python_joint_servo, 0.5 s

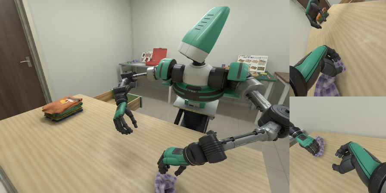R joints 54 73 -45 117 89 -38 41, 531 -163 909, -2 68 -73, 99 9 5, 31, tips 15 24 125, 21 69 125, 4 70 125, -13 70 122, -27 72 110. L joints 85 33 -75 74 110 -69 -62, 567 57 819, -1 -6 -100, 9 99 -6, 24, tips 14 -28 124, 21 -66 125, 4 -66 125, -13 -67 121, -28 -69 110. Torso joints 174. Base. Camera 940 172 1286, -78 -50 -38, -54 84 -1
right.servo_j([0.943, 1.278, -0.788, 2.035, 1.552, -0.659, 0.724])
right.gripper.move(0.031)
right.move_thumb(0.015, 0.024, 0.125)
right.move_index(0.021, 0.069, 0.125)
right.move_middle(0.004, 0.070, 0.125)
right.move_ring(-0.013, 0.070, 0.122)
right.move_little(-0.027, 0.072, 0.110)
left.servo_j([1.476, 0.580, -1.316, 1.300, 1.916, -1.203, -1.087])
left.gripper.move(0.024)
left.move_thumb(0.014, -0.028, 0.124)
left.move_index(0.021, -0.066, 0.125)
left.move_middle(0.004, -0.066, 0.125)
left.move_ring(-0.013, -0.067, 0.121)
left.move_little(-0.028, -0.069, 0.110)
torso.move(0.174)
base.move(0.000, 0.000, 0.000)

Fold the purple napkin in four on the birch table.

right.move_thumb(0.015, 0.024, 0.124)
right.move_index(0.021, 0.070, 0.125)
right.move_little(-0.027, 0.073, 0.110)
left.servo_j([1.476, 0.536, -1.305, 1.229, 1.940, -1.277, -1.198])
left.move_thumb(0.015, -0.028, 0.124)
